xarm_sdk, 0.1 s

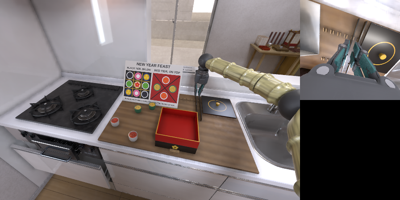R 965 -228 109, 0 0 -100, -10 -99 0, 14. Base. Camera 136 10 652, 78 10 -61, 13 -99 0
arm.set_servo_cartesian([965.1, -227.9, 108.8, -180.0, -0.1, -5.8])
arm.set_gripper_position(106)
base.move(0.0, 0.0, 0.0)

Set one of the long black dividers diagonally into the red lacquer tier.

arm.set_servo_cartesian([961.3, -227.9, 107.3, -180.0, -0.1, -5.8])
